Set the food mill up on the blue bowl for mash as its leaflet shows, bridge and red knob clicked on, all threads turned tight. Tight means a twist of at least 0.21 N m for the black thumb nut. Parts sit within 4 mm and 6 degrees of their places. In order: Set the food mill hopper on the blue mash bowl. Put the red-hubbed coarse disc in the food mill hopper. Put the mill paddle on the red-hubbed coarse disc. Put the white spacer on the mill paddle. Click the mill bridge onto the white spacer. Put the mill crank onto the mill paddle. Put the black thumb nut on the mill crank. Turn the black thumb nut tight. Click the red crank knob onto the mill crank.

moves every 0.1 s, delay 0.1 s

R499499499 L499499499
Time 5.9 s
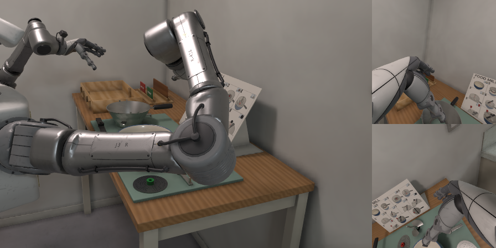C520 R510556503490556582593535487104t509490633i525612635m507613635r489613631e512561393 L413557609578560519496536407104t509510633i525388635m506387635r489387631e310590602

R499497499 L499497499
R499492499e501494501 L499492499e501494500
R499486499e500487500 L499486499e501487500
R499480499e500482501 L499480499e501481501
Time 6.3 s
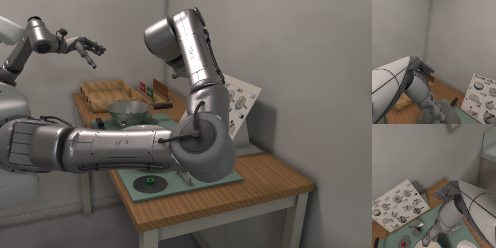C520 R510553503490556582593535487104t509490633i525612635m507613635r489613631e512560393 L413554609578560519496536407104t509510633i525388635m506387635r489387631e310589602

R499477498e501483504 L499477499e502479501
R500477499e501482503 L499476499e502479501
R500483499e501484501 L500482499e501484500
R499481499e501482501 L500482499e501483500
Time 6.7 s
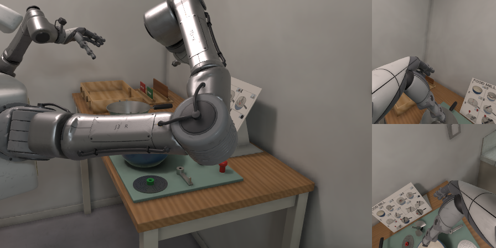C520 R511544503490556582593535487104t509490633i525612635m507613635r489613631e512552393 L413545609578560519495536407104t509510633i525388635m506387635r489387631e310580602

R499478499e501479501 L499478499e501479500
R499477499e500479501 L498477499e501479500
R499480499e500482501 L499480499e501482500
R499482499e501483501 L499481499e501483500
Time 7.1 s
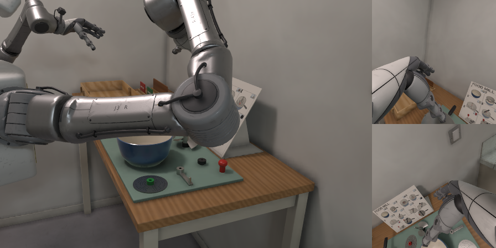C520 R510535503490556582593535487104t509490633i525612635m507613635r489613631e512543393 L413536609578560519496536407104t509510633i525388635m506387635r489387631e310571602

R500480499e501481501 L499479499e501481500
R499478499e501479501 L499478499e501479500
R499477499e501479501 L499477498e501478500
R499479499e500480500 L499479498e500480500
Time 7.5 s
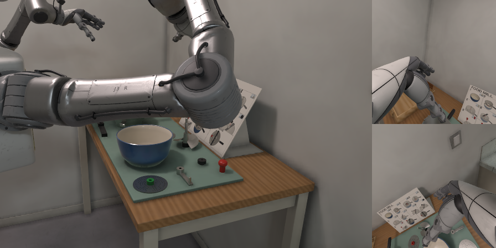C520 R511527503490556582593535487104t509490633i525612635m507613635r489613631e512534393 L413529610578560519496536407104t509510633i525388635m506387635r489387631e310562602

R499485499e500483499 L499485499e500485500
R499491499e500490499 L500491499e500492499
hold
L499499499
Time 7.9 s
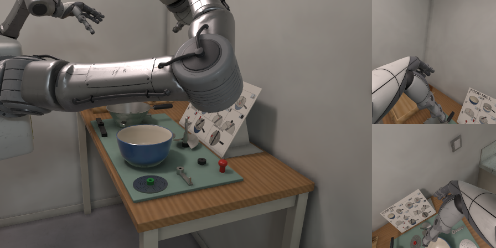C520 R510521503490556582593535487104t509490633i525612635m507613635r489613631e512526393 L413522609578560519496536407104t509510633i525388635m506387635r489387631e310555602

hold
L499499499
hold
B500503498
B500511494
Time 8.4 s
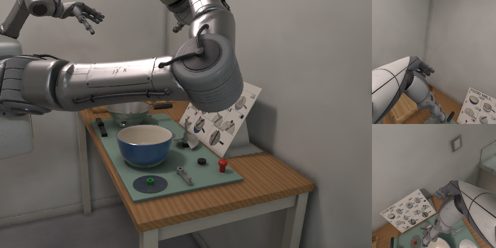C520 R510521503490556582593535487104t509490633i525612635m507613635r489613631e512526393 L413522609578560519496536407104t509510633i525388635m506387635r489387631e309555601

B499522487
B499533481
B499543475
B499552470
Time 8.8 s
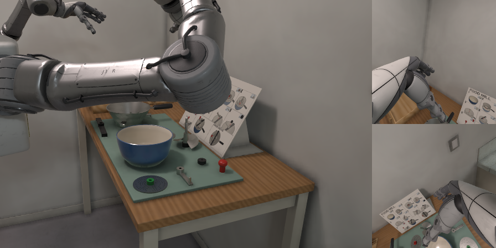C520 R507521503493556583592535484104t509490633i525612635m507613635r489613631e504526394 L414522613578560517492536407104t509510633i525388635m506387635r489387631e309556610

R498499501 B499558466
B500562464
B500564463
B500563463
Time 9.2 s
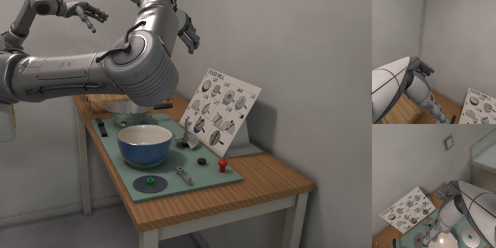C520 R494521508502556583590535475104t509490633i525612635m507613635r489613631e481526399 L412522627580560508483536408104t509510633i525388635m506387635r489387631e309555634

B499560465
B499556468
B499549471
B500541476
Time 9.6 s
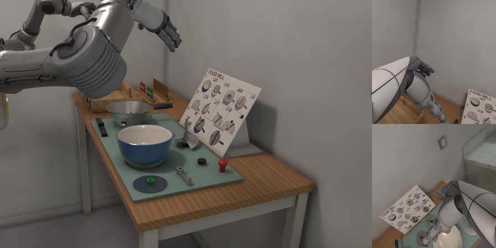C520 R482521515511556582587535465104t509490633i525612635m507613635r489613631e457526408 L413522642580560500473535410104t509510633i525388635m506387635r489387631e311555659

B500531482
B499519489
B499507496
hold
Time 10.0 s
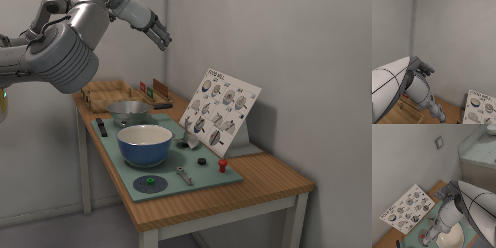C520 R476521519515556581585535460104t509490633i525612635m507613635r489613631e444526413 L414523650580560495468535412104t509510633i525388635m506387635r489387631e314555673

hold
hold
hold
hold
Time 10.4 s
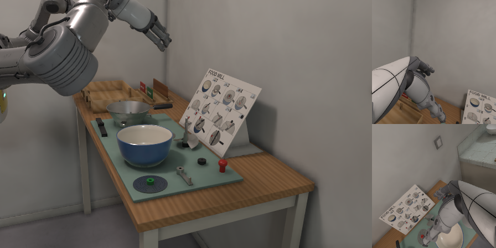C520 R476521518515556582585535460104t509490633i525612635m507613635r489613631e444526413 L415522649580560495468536412104t509510633i525388635m506387635r489387631e313555673

hold
hold
hold
hold
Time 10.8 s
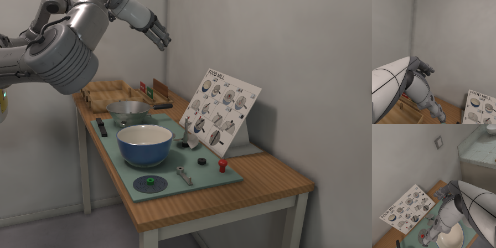C520 R476521518515556581585535460104t509490633i525612635m507613635r489613631e444526413 L414522649580560495468536412104t509510633i525388635m506387635r489387631e313555673

hold
Lr500502500
Lr499521500
Li501500500r499555485
Lr500563458
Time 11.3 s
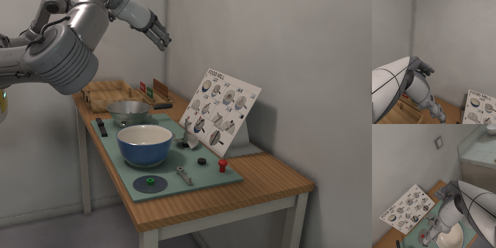C520 R476521518515556581585535460104t509490633i525612635m507613635r489613631e444526413 L414522649580560495468536412104t509510633i525388635m506387635r488393632e313555673

Lr501544444
Lr502515457
Lr501502481
Lr501500494
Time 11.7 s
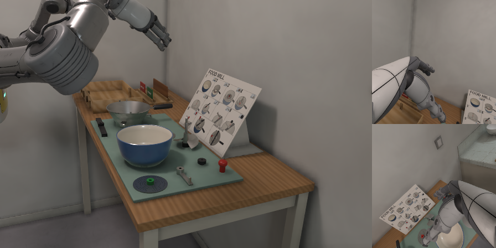C520 R476521518515556581585535460104t509490633i525612635m507613635r489613631e444526413 L414522649580560495468536412104t509510633i526388635m506387635r489457577e313555673

Lr500500498
Rr500498500
Rr499479500
Ri501500500r499445485
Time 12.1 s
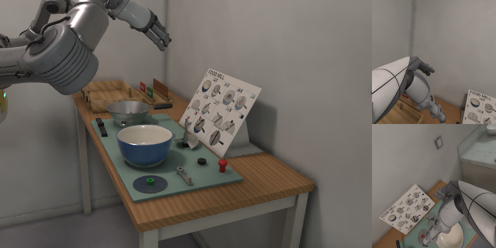C520 R476521518515556581585535460104t509490633i525612635m507613635r489611631e444526413 L414522649580560495468536412104t509510633i526388635m506387635r489457571e313555673

Rr500437458
Rr501456444
Rr502485457
hold
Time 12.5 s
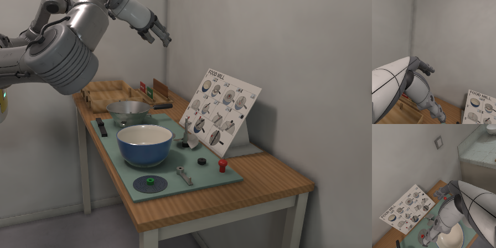C520 R476521518515556581585535460104t509490633i526612635m507613635r488543583e444526413 L414522649580560495468536412104t509510633i526388635m506387635r489457571e313555673

Rr501500494
R499501501t501504501i500498501m500498500r500500498 L499501499t501496501i500502501m500502500
R498508509498500502500t501507501i500494501m500495500 L501507501498499504500t501493501i500506501m500505500
R496516519496500504500t501509500i500491500m500492500 L505515503496498508500t502491500i500509500m500508500
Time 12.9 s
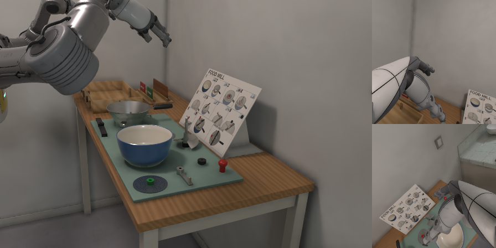C520 R476521519515556581585535460104t509491633i526612635m507612635r490543572e445526413 L414522649580560495468536412104t509509633i526388635m506388635r489457571e313556673

R496525530494499505500t502510500i500492499m500490500 L508524506495497511500t502490500i500508499m500510500
R496532537492499507500t502510500m500489500 L510531507494496514500t502490500i500505498m500511500e514498501
R495534540491499508500t502510500i500495499m500489500 L511533507492495515500t502490500i500505499m500511500
R494534541491499508500t502510500i500493500m500489500 L511533506492495515500t502490500i500507500m500511500
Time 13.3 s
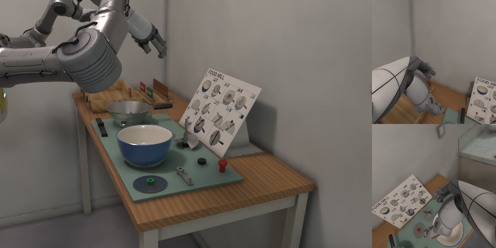C520 R474534533509566575582539457079t511505634i526600635m506599635r489543571e454528427 L418535652567574493467521408079t511495634i526400635m506401635r489457571e317554673

R494534540492499508500t501504500m500495500e518504547 L510533505492496515500t501496500m500505500
R493534539492499508500t501504500i500494500m500495500e513499543 L510533505491496514500t501497500i500506500m500505500e513493499
R494534538492500508500t500502500i500495500 L510533506491496514500i500506500e511490500
R495534538493500508500i500498500m500498500 L510533507491496514500t500497500i500502500e513493500
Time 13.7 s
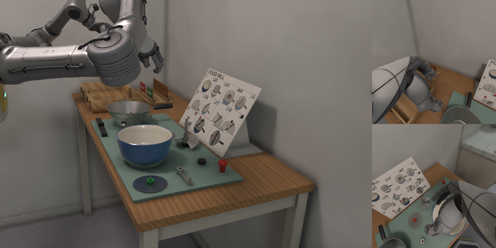C520 R471550551499575566577543453063t512512634i526592635m506590635r489543571e462530447 L423551655550585486471501404063t512488634i526408635m506410635r489457571e323552673

R495535539493499508500t501512499i500494500m500494499r500500498e506503544 L511533507491496514500t501487499i500506500m500506499r500500498e516497499
R496535539493499509500t500501500i500499500m500499500r500500501e504501544 L511533507491496514500t500498500i500502500m500501500r500500499e517496499
R496534538493499509500t500498500i500499500r500500501 L511533507490495513500t500503500i500501500m500499500r500500501e519502498
R494535539494499509500r500500501 L511534507490495513500r500500501e521504497
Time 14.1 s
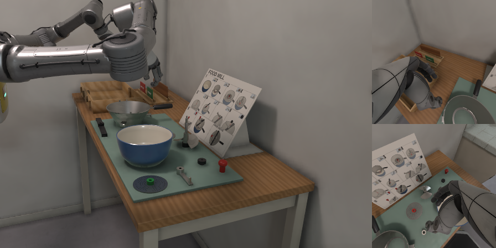C520 R469566568487582556571547448053t513518634i526588635m506587635r489543571e465532468 L427567658532591475480481404052t513482634i526413635m506413635r489457570e329550673

R495535539494499509500 L511535506489496513500r500500501e520504497
R496535538494500509500 L511534507489496512500e521506496
R495535538495500509500 L511535506489496512500e523506495
R495535538495499509500 L511533506489496512500e524505494
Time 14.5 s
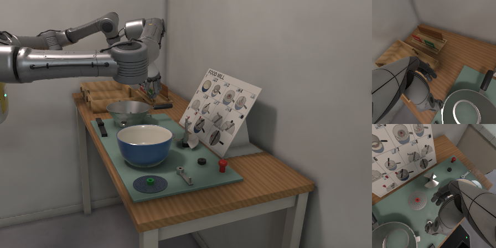C520 R466583586475585547565551443059t513513634i526589635m506588635r489543571e463539489 L432583661516590460491461408059t512487634i526412635m506411635r489457571e338552672

R496531533496499508500 L509529506491496510500e523510493
R497525528497500506500 L507525504492496508500
R497519520498500504500 L505519502494497506500
R498512513499500503500 L503512501496498504500
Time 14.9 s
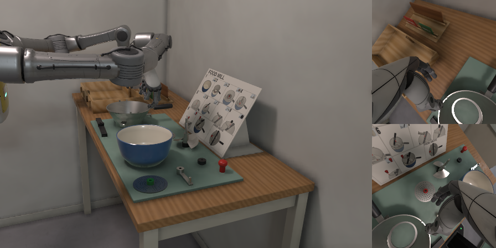C520 R464596600464584540560554440059t512513634i526589635m506588635r489543571e458545508 L436596664505585448504447415059t512487634i526412635m506411635r489457571e347555669

R499505505 L501505500
R499501500
hold
R500499498500500500500
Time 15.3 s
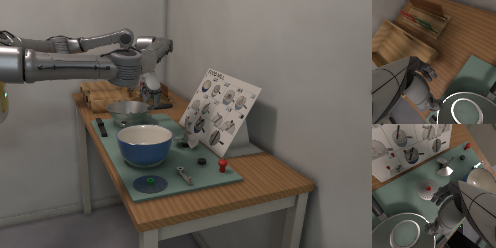C520 R464599603462584539559554440059t512513634i526589635m506588635r489543571e455547513 L436599664504584445506445416059t512487634i526412635m506411635r489457571e349557668

hold
hold
L500499498
hold
R499498498
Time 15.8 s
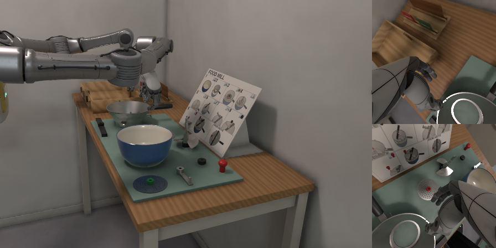C520 R464599603462584539559554440059t512513634i526589635m506588635r489543571e455547513 L436599664504584446506445416059t512487634i526412635m506411635r489457571e349557668

R498497497 L499497497
hold
hold
hold
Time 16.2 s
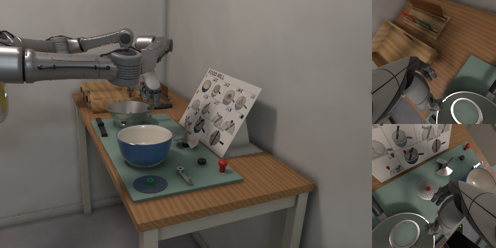C520 R464598602462584539559554440059t512513634i526589635m506588635r489543571e456547512 L436598664504584446506446416059t512487634i526412635m506411635r489457571e349556668

R496511503t501503500i500497500m500497500 L502510490t501497500i500503500m500503500
R492523508t501507500i500494500m500494500 L503521481t501493500i500506500m500506500
R491527510t502510500i500491500m500491500 L503525479t502490500i500509500m500509500
R491524509t502511500i500489500m500489500 L503523481t502489500i500511500m500510500
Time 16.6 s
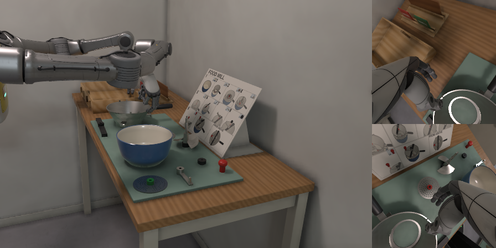C520 R462603604462584539558554440053t513516634i526586635m506585635r489543571e454549514 L437603660504584446506446416054t513484634i526414635m506414635r489457571e350559667

R491519507t502510500i500489500m500489500 L502519483t502490500i500511500m500511500
R492514505t501509500i500490500m500495500 L500515486t501491500i500507500m500510500
R494511504t500502500i500495500m500495500 L499512489t500498500i500504500m500505500
R495510504t500502500i500497500 L500510491t500498500i500503500m500503500
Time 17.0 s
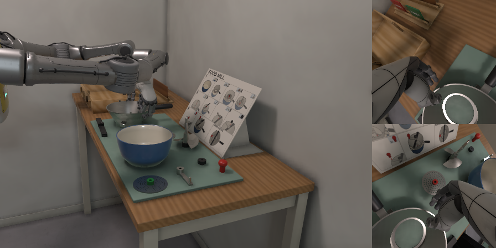C520 R459613608462584539558554440028t515529634i526573635m506573635r489543571e452554518 L438612653504584446506446416029t515472634i526427635m506427635r489457571e351564666

R496507502m500498500 L500508493t500501500i500501500m501500500
R496505501t501511498i499494499m500495498r500500498 L500505495t500492498i499504499m500504498r500500499
Rt500501500i500499500m500499500r499500500 L499502497t500500501i500501500m500501500r500499500
Rt500504499i500498499m500497499r500500499 Lt499500500r500500501
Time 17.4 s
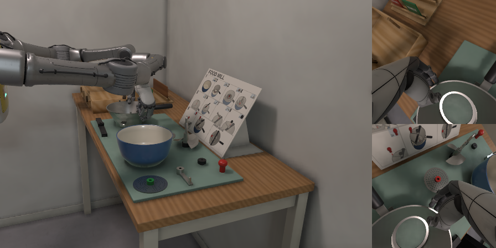C520 R457616610462584539559554440021t516532634i525569635m506570635r489543571e450556520 L439616651504584446506446416024t515470634i525430635m507430635r489457571e351566665

Rt499496501i501503500m500502501r500500501 Lt500492498i500504499m500504499r500500499
Lt500499500i500500501m500499500r500501500
Ri500502501 Li500499501
hold
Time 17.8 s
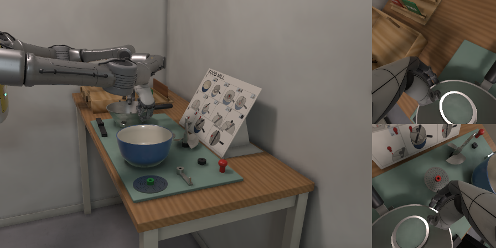C520 R457617610462584539559554440020t516533634i526569635m506569635r489543571e450556520 L439617650504584446506446416015t516464633i525433635m507433634r489457571e351567665

Li500499500
L499498499
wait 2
L499499499
hold
Rt500503500i500496500m500497500 Lt500497500i500505499m500503500
Rt501505500i500495500m500495500 Lt501496500i500506499m500504500
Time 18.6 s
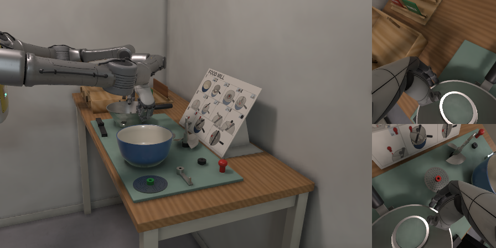C520 R457617610462584539559554440022t515532634i526569636m506570635r489543571e450556520 L439616651504584446506445416022t516468634i525430636m507430635r489457571e351567665

Ri500494500 Lt501496500
Rt501504500i500494500m500495500 Lt501496500i500504500m500504500
Rt501503500i500494500m500495500 Li500503500m500504500
Rt501503500i500494500m500495500 Lt501497500i500504500m500504500
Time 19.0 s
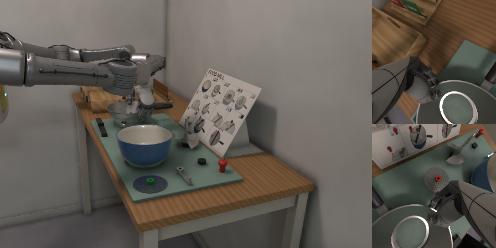C520 R457617610462584539559554440009t516537634i526562636m506564635r489543571e450556520 L438616651504584446506446416011t516463634i526437635m507435635r489457571e351567665

Rt501503501i500494500m500495500 Lt501497500i500504500m500504500
Rt501503501m500495500 Lt501497500i500504500m500504500
Rt501504500i500498499m500495500 Lt501497500i500504500m500504500
R499499499t500502499i499496499m500499499 Lt500501500i500504500m500504500
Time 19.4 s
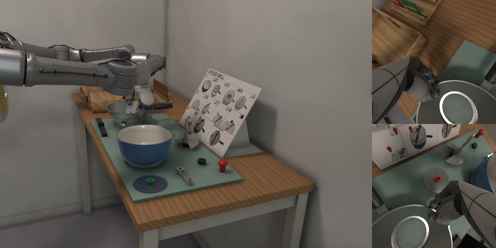C520 R457617610462584539558554440002t517540635i526557636m506558636r489543571e450556520 L439616651504584446506446416003t517460634i526441635m507440635r489457571e351567665

Rt502518493i497489496m500492495r500500499 Li500499500m500504500
Rt504533484i495481492m499485491r500500497 Lt501484495i498507497m500506497r500499499
Rt506543476i493476488m498480487 Lt504468486i496514493m499513492r500500497
Rt506541477r500500497 Lt506458477i495520490m498518488r500500497
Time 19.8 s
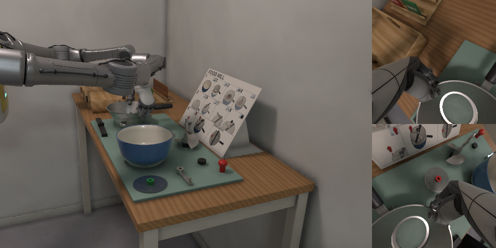C520 R457617610462584539559554440000t517542634i525556636m507557635r489543570e450556520 L438617651504584446506445416001t517460634i525443635m507443635r489457571e351567665

Rt505541476i496476488r500500497 Lt505461478r500500497
Rt505541476r500500497 Lt505461478i495521490m498519488r500500497
Rt505541476r500500497 Lt505461478r500500497
Rt505541476r500501497 Lt505461478r500500497
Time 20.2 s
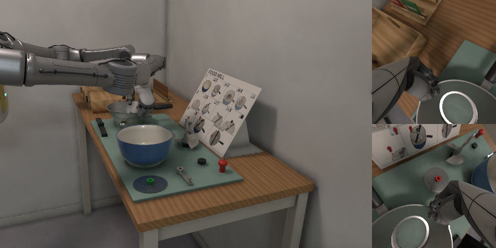C520 R457617610462584539559554440000t517543634i526556636m507557634r489543566e450556520 L438616651504584446506446416000t517457634i526444635m507443634r489457567e351567665

Rt505541476r500501497 Lt505461478r500499497
R499496498t505541477m498481489r500501497 L499496499t505460478r500499497
R499490498t505541477r500501498 L499490499t505460478r500499497
R499478496501502500500t505541477r500501498 L502478498500502500500t505460478m499518489r500499498
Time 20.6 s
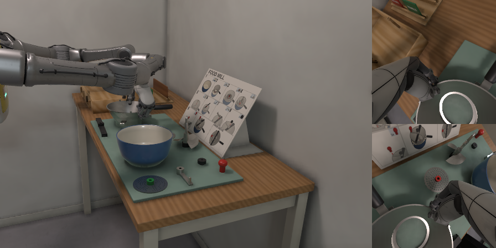C520 R457616610462584539558554440000t517543634i526556636m507556635r489545562e450556520 L438616651504584446506446416000t517457634i526444635m506444634r489456563e351566666

R496463493501505500500t505541476r500502499 L505463496500505500500t505461477r500499498
R495454486500508500500t505541476 L509453492500508500500t505461477r500498499e517473499
R496453480500510501500t505541476 L512453485500510500500t504461477e519466498
R498457473500511501500t505541477 L515457478500511500500t504461478e522466495
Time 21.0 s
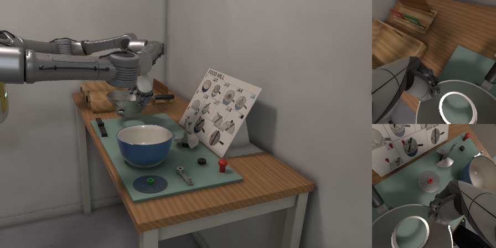C520 R456600607467584542553554434000t517543634i526556636m506556635r489547560e453549517 L441600649499584446498446416000t517457634i526444635m507443634r489454560e355558666

R500464465500511500500t505541477e514479471 L518463470500511500500t504461478i494521489e526468491
R502472458500510500500t505541477e515473464 L520472462500511500500t504461478e529478487
R504480453500510501500t505541477e514480460 L520480456499511500500t504461478e531483484
R505488451500509501500t505541477e512492457 L520488453499510500500t504461478e532486480
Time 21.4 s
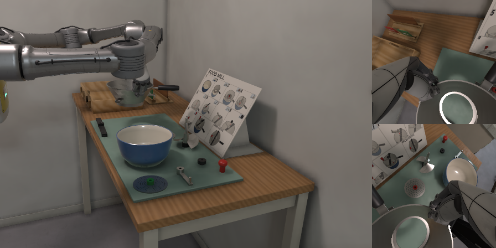C520 R457586591475584548542554427000t517543634i526556636m506556635r489547561e459539504 L449586635490584447484446417000t517457634i525443635m507443634r489453561e365545663

R505494451500508501500t505541477e510497457 L521494452500508499500t504461478
R506498451500508501500t505541477e507491456 L520498452500508499500t504461478
R506500451500508501500t504541477e505492454 L519500452499508500500t504461478
R506499451500508501500t504541477e503496454 L519499451499508500500t504461478
